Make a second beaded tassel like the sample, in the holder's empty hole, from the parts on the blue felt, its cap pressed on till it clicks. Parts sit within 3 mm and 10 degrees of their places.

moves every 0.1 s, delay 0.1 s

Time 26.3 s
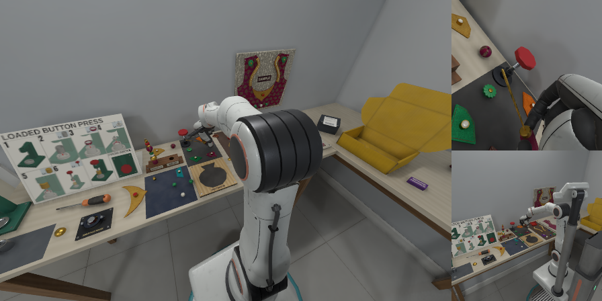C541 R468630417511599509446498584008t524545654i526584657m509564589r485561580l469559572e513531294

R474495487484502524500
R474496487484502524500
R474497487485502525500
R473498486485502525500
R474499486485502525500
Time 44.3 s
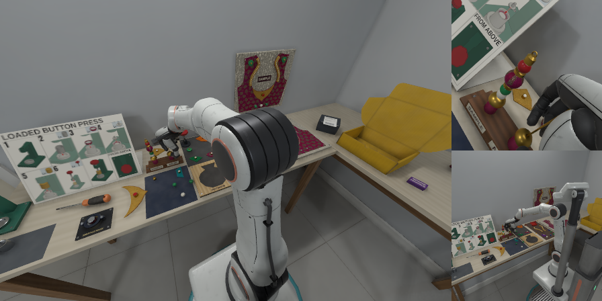C541 R425630397498600502425497566022t524536654i524597656m509561601r486558587l469558578e507532295

Rm499500504r500500503l501498505
Rl501499506
Rm500500501r500500503l500500503
Rr500500503l501500502
hold
R501497500r500499502
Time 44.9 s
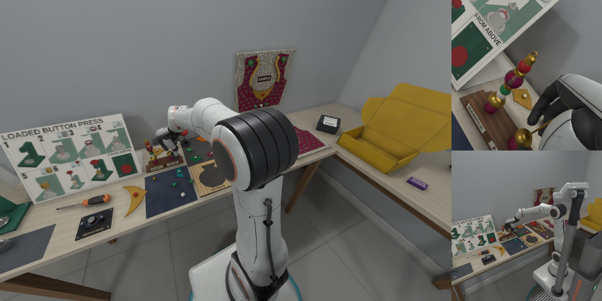C541 R425630397498600502425497566022t524536655i524597656m509561605r486558591l470555584e507532295

R501485500r500499502
R501470499
R501457499
R501449499t500503500i500497500
R504448494500505500500t501505500i501495500
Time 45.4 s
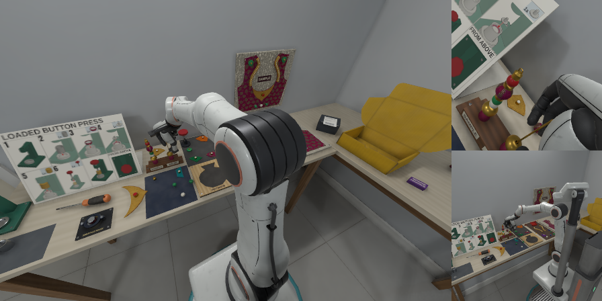C541 R425616397497600502425497566022t524536655i524597656m509562605r486557594l470555585e509531291

R507451487500511500500
R511467478500517500500t500503500i500496500
R514485473499522499500i500497500
R514498470499524499500t500501500i500498500
R514505470500525499500t500499499i501498499
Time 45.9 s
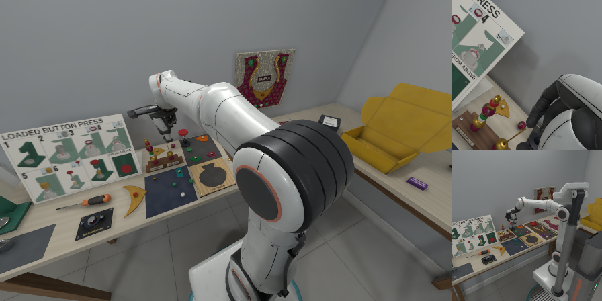C541 R430598387498600502448497585014t524542655i524591657m509561605r486557594l470555585e518530277

R515512471500525499500t500499500i500499500
R516519469499527499500t500501499i500498499
R516524467499528499500t500504499i500496499m500500498r500500497l500500498
R517527467499528499500t500502500i499500500m500500501r500499500l500500501
R518528466499529498500i500501501r500500501l500500501
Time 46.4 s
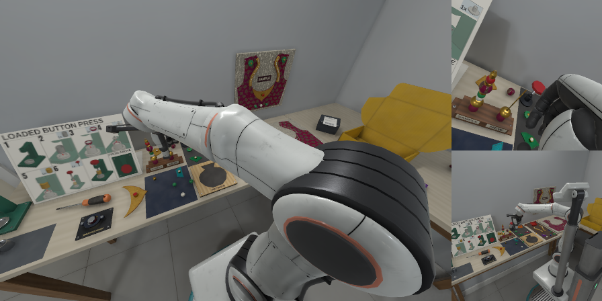C541 R439607371498600504496496600011t524543654i525589656m509561604r486557592l470555584e526530270

R518529465499530498500t500499501l500500501
R517529466499530498500
R517529466498529499500
R518531466498529499500
R517533469498527498500
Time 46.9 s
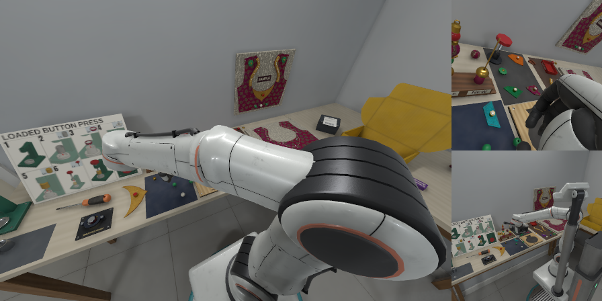C541 R448622352500600505550496586012t524543655i525591657m509561606r486557594l469555585e524530274

R514534474497523498500
R508532483497514499500
R504524493498505499500
R502514498
hold
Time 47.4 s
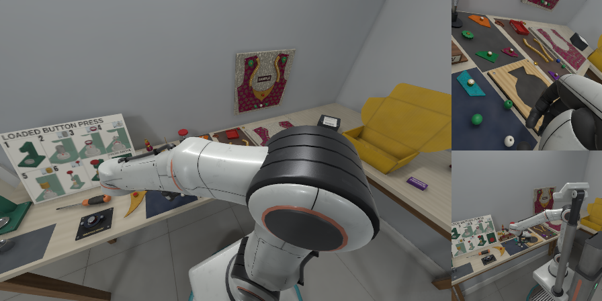C541 R453637343503600503572496569012t524543655i525591657m509561606r486557594l469555585e516530277

hold
hold
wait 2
R501500501
hold
hold
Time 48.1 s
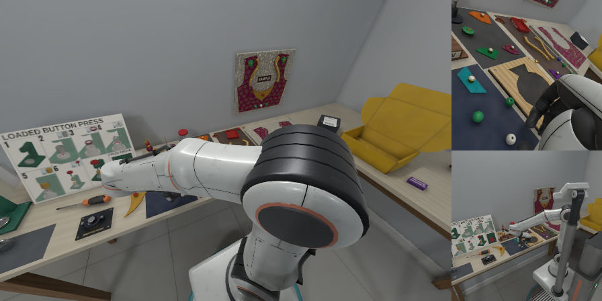C541 R453637343503600502572496569012t524543655i525591657m509561606r486557594l469555585e516530277

R500501500
R498507503
R496513506
R496515506
R497514504
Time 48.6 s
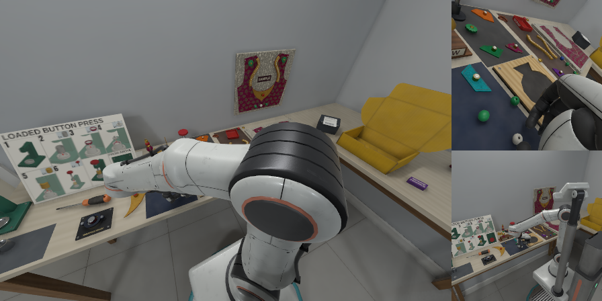C541 R451642345503600502572496569012t524543655i525591657m509561606r486557594l469555585e512530279

R499513502
R501511500
hold
R501503500
hold
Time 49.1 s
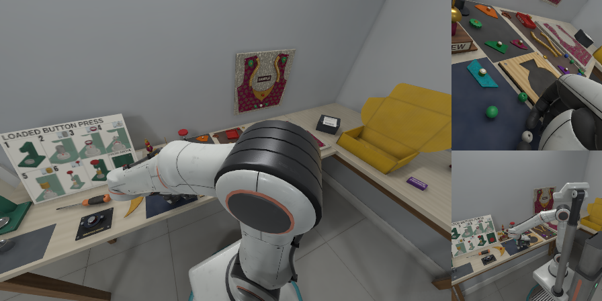C541 R451646345503600502572496569012t524543654i525591656m509561606r486557594l469555585e509530280

Ri499500500
R501502500
hold
R501501500t500503500i500498500
Rt500504500i500496500
hold
Rt500503501i500496501
Ri500496501
Rt500502500i500496500
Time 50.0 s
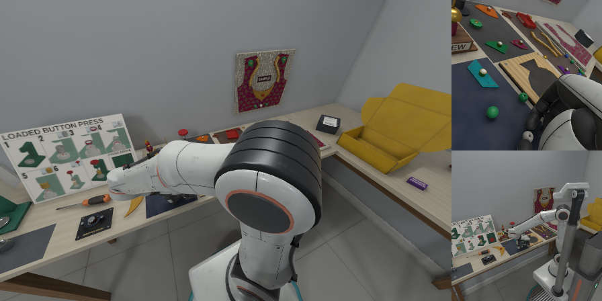C541 R451646346503600503572496569006t524547655i525587657m509561606r486557594l469555585e509530280

Rt501503500i501495500
Rt500503500i500495500
Rt500503500
Rt500501499i500499499m500501500r500500499
R502501499t501505497i501495497m500500496r500500496l501501497
Rt502509495i502491495m500499495l501501496
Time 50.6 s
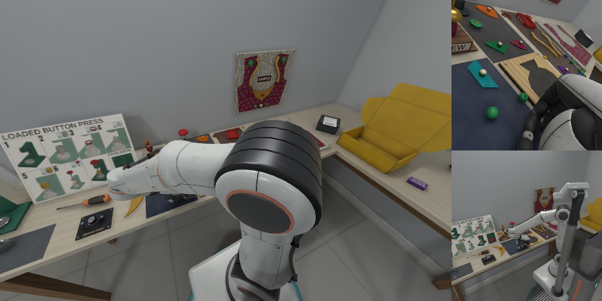C541 R451646346503600502572496569002t524549654i525584656m509562605r486557594l469555585e510530280

Rt502510495i502490495m500500495r500500496
R501496500t501507498i501493498m500500495r500500496l501501496
R501491500t500503499i500496499m500500495r500500496
R500485500m500500496r500501496l501501497
R500481500m500500496r500501496l500501497
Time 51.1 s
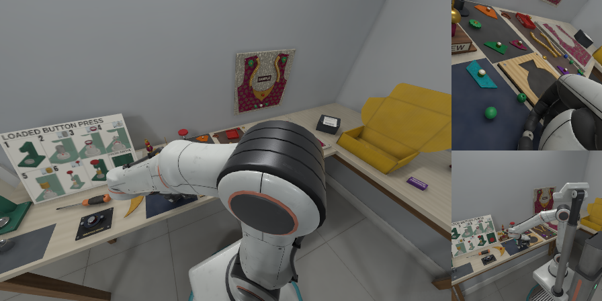C541 R451644345503600502572496569000t525550654i526582656m509561597r486557587l470557578e511530279

R501480500t500505498i501495498m500500496r500501496l500501497
R501482500t500506498m500500496r499501496l500501497
R501489500t500507498i501493497m500501497r499501497l500501497
Rt501508497m500502498r499501497l500501497
Rt501506498m500502498r500502498
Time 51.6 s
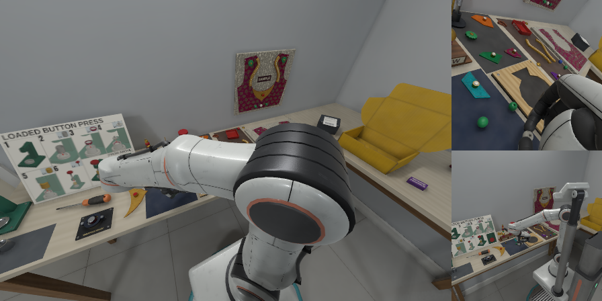C541 R451635345503600502572497569000t524550654i526582656m509562591r486559581l469559574e515530278

Rt501504498i501495498m500502498
R500497502500499500500r500502499
R497489510500494500500
R493479519500488500500
R490471527500482500500t500506498
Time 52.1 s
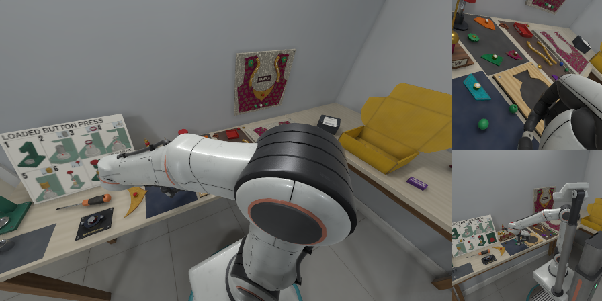C541 R450632348503600502568497574002t525550654i526582656m509564589r486561579l469559572e516530278

R487467533501478501500t500507498i501493497
R486465536501476501500t500508497i501492496
R485466538501475500500t501509496i502491495
R485469539501474500500t501510496i502490495
R484471541501473501500t502511495i502489494
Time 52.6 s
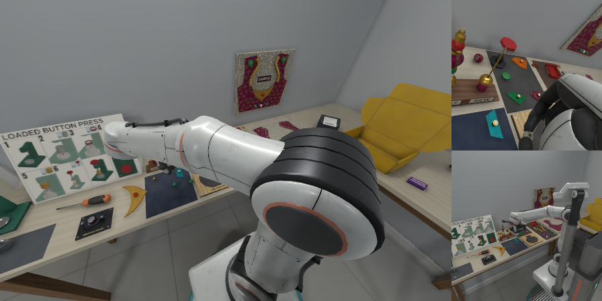C541 R442615367502600502530497595001t524551654i526582656m509564589r486561579l469559572e519530276

R484473542501472502500
R483476542502472502500t502511495
R483479542502472502500i502489495
R485482541502473502500
R488487533502479502500
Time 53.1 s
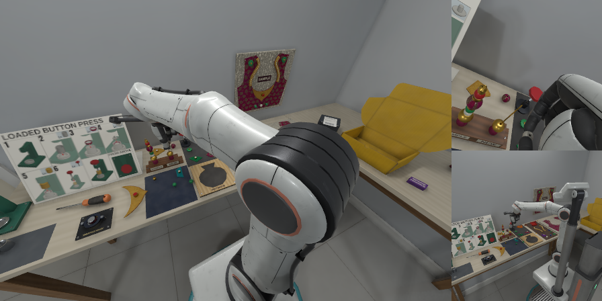C541 R432602390501600502478499597001t525551654i526581656m509564589r486561579l469559572e513530282

R492491523502486502500
R496496512502493502500
R500499503501498502500
hold
Rt500508497i501492496
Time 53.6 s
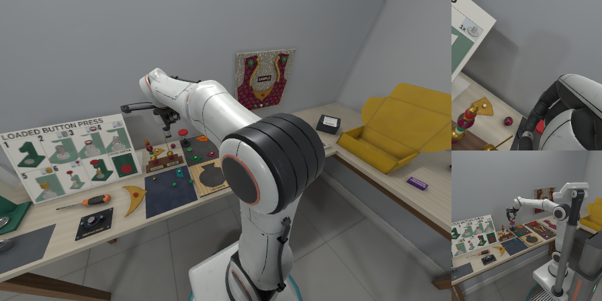C541 R429600398499600503460497592001t525551654i526581656m509564589r486561579l469559572e511530286

Rt500505499i501495498
hold
R500499499
R500499498
hold
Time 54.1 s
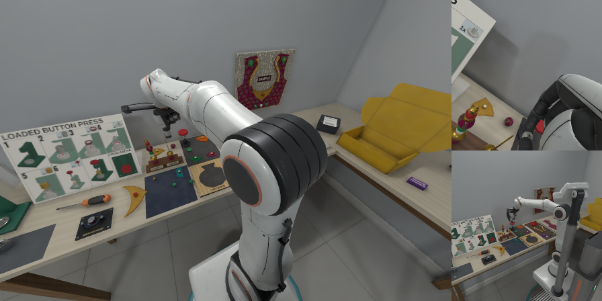C541 R429599398499600503460497592002t524550655i526582657m509564589r486561579l469559572e511530286

hold
hold
R494505497
R488511495
R491513496
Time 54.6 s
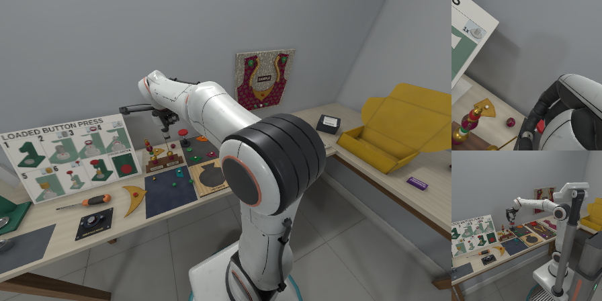C541 R426602397499600503460497592002t524550655i526582657m509564589r486561579l469559572e510531286

R498510499
R501505500
hold
R501499499
hold
R501502499
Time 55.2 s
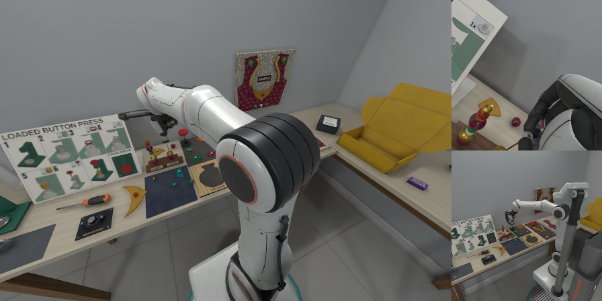C541 R425605397499600503460497592002t524550655i526582657m509564589r486561579l469559572e510531287

R501513500
R500527500
R500538499t501506497
R501539499
R501533499t501507497i501494497
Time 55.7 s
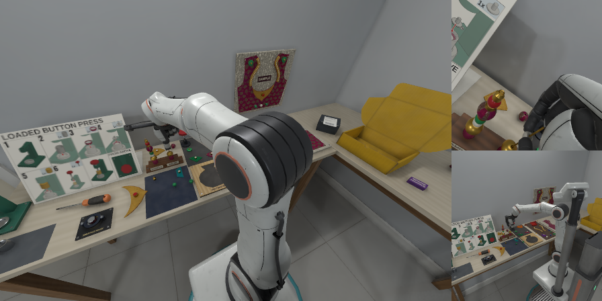C541 R425620396499600503460497592002t524550655i526582657m509564589r486561579l469559572e508531289

R501524499t501506498i501495498
R501512499t500502499i500498499
Rt500499500i500501500
Rt500498500i500501500
Rt500498500i500502500
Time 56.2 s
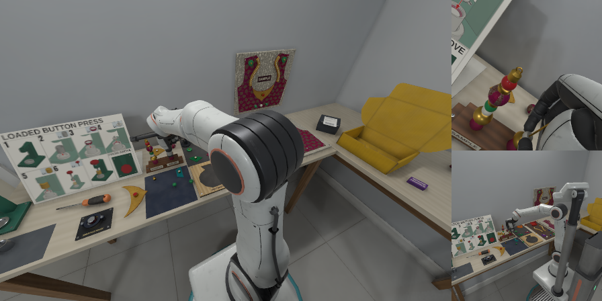C541 R425627396499600503460497592004t524549655i526583657m509564589r486561579l469559572e507531290

Rt500498500i500502500
Rt500495500i499506500m500499503r500499502l500499502
Rm500499508r500496505
Rm500499508r500497508l501497507
Rm500500509r500499505l501498504
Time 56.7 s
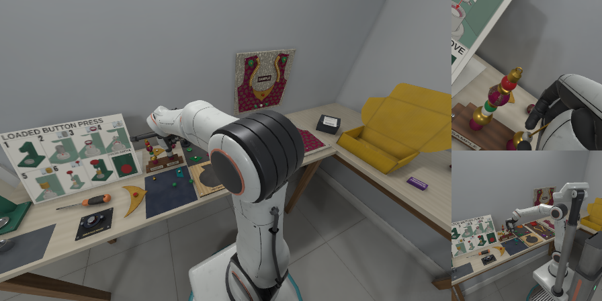C541 R425627396499600503460497592011t524544655i525589657m509563596r486557584l469558575e507531290

Rm500499508r500500504l501498507
Rm500500503r500500503l501499506
Ri500500499m500500503
Rm500500503r500500503
Rm500500503r500500503l500500501
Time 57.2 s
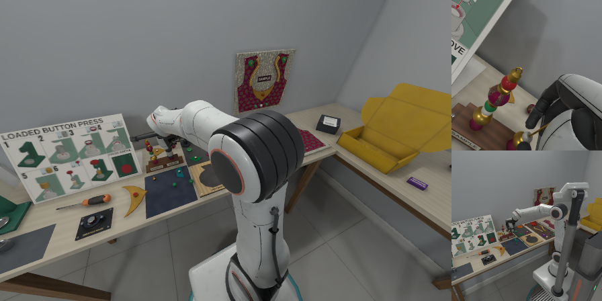C541 R425627396499600503460497592012t524543655i525590657m509562603r486557590l470555584e507531290

Rm500500502r500500503l500500501
Rr500500503
hold
hold
R501499500
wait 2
R501484500
R501468500
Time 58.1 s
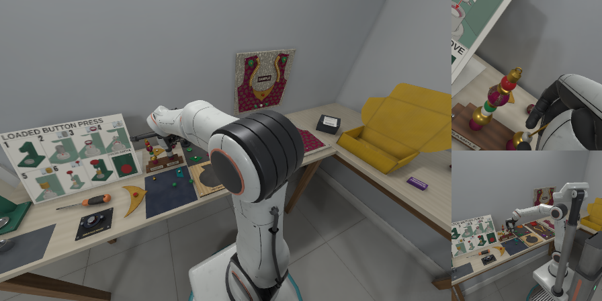C541 R425626396499600503460497592012t524543655i525590656m509562605r486557594l470555585e507531290

R502455499500501500500
R503453497499504500500t501499500i500501500
R504453494499513500500
R507460491500521499500t500499500i500501500
R509475489500526499500
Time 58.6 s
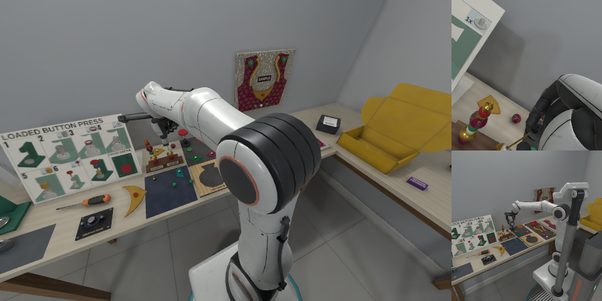C541 R426603395499600503473497596013t525542655i525591656m509562605r486557594l470555585e510530285

R509489488500529500500
R509498488500530499500
R509500489499529499500
R509503489499529499500
R510506489499529498500
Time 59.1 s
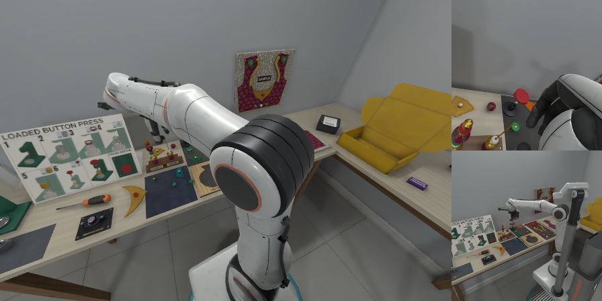C541 R431598389499600504527496596013t524542655i525591657m509562605r486557594l470555585e506531287

R510509488499530498500
R509511488499530499500
R509513488499530499500
R510515489498529499500
R510516489498530499500
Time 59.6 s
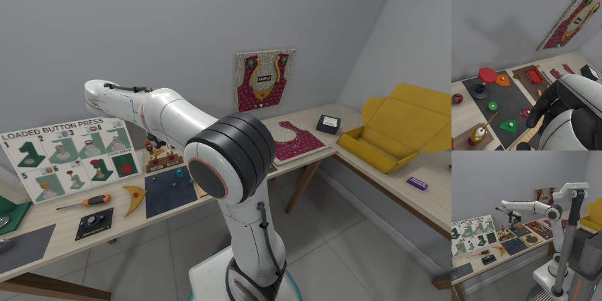C541 R436603382501600503574497567013t524542655i525591657m509562605r486557594l470555585e496534293

R510516489499530498500
R510515489499529498500
R511515488499530499500
R511516488499531500500
R511516489499530500500
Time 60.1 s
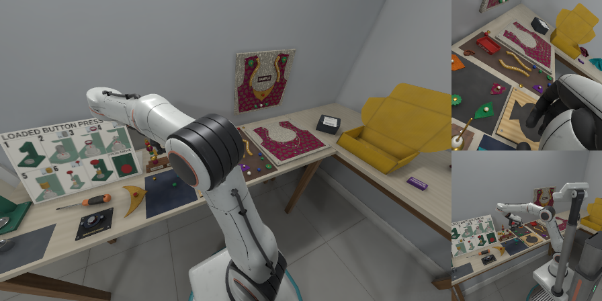C541 R441611376503600502599497516013t524542655i525591657m509562605r486557594l470555585e488539301

R511515489498529499500
R511514489498529499500
R511515489499530500500
R511515488499530500500
R511515488499530500500
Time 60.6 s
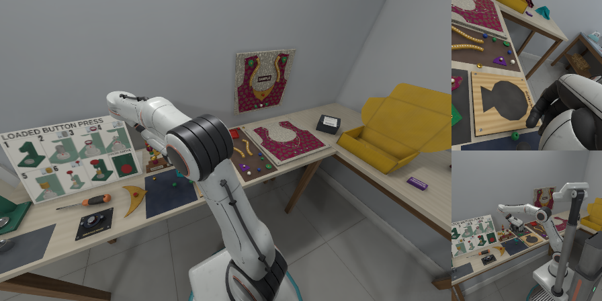C541 R446619370503600500592497461013t524542655i525591657m509562605r486557594l470555585e486542308

R511514488499529500500
R511514488499529500500
R511514488499529500500
R511518489499527501500
R510522490499524501500
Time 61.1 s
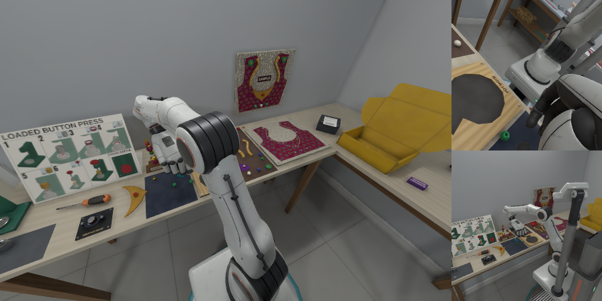C541 R451627363503600498558496418013t524542655i525591657m509562605r486557594l470555585e490542311

R507523493500516501500
R503521497500507501500
R501512499
hold
hold
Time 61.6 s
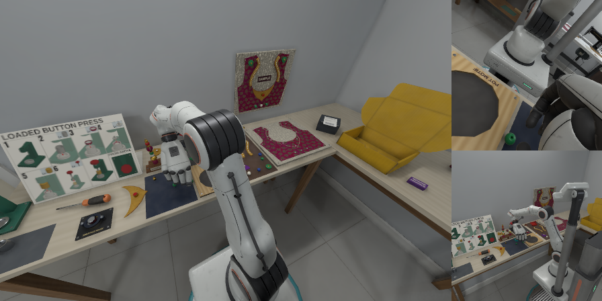C541 R453637361502600497540496408013t524542655i525591657m509562605r486557594l470555585e492542312

hold
R507509501
R512519502
R510521502
R504516501
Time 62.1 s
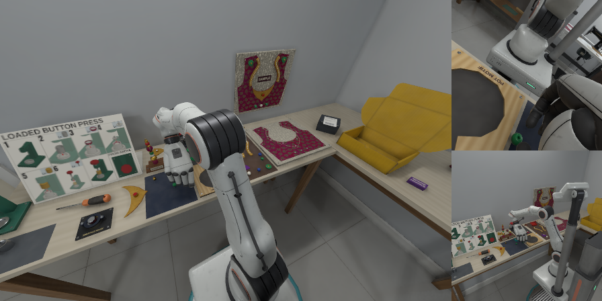C541 R456643362502600497540496408013t524542655i525591657m509562605r486557594l470555585e492542314

R502509500
R501502499
hold
hold
Rt500503500i500498500
Rt500505500i500495500
